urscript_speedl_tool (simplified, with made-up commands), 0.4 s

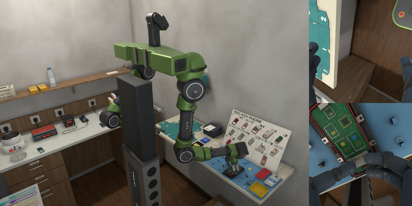R 442 1000 1076, 0 100 0, 20 1 -98, 12, tips 0 -15 129, 12 13 130, -12 14 130. L -32 921 1381, 34 89 30, -66 45 -60, 126, tips 0 75 145, 12 -74 147, -12 -74 147. Base. Camera 1931, -2 41 91, 100 6 0

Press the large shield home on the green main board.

right: speedl(in_tool([0.002, -0.003, 0.016, 0.01, 0.02, -0.68]), a=5)
right: rq_move(232)
right: set_thumb([0.000, 0.000, 0.000])
right: set_index([0.000, 0.000, 0.000])
right: set_middle([0.000, 0.000, 0.000])
left: speedl(in_tool([0.001, -0.001, 0.000, 0.00, 0.00, 0.00]), a=5)
left: rq_move(0)
left: set_thumb([0.000, 0.000, 0.000])
left: set_index([0.000, 0.000, 0.000])
left: set_middle([0.000, 0.000, 0.000])
set_base([0.000, 0.000, 0.000])
